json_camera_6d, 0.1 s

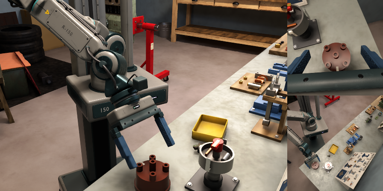R 18 129 647, 44 89 -10, -74 30 -61, 110. Camera 490, 0 -91 -42
{"arm": {"position": [0.018, 0.129, 0.647], "rotation": [0.512, -0.341, -0.789, -0.737, 0.298, -0.607], "gripper": 0.110}}

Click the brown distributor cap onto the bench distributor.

{"arm": {"position": [0.020, 0.152, 0.656], "rotation": [0.508, -0.339, -0.792, -0.742, 0.294, -0.602], "gripper": 0.110}}
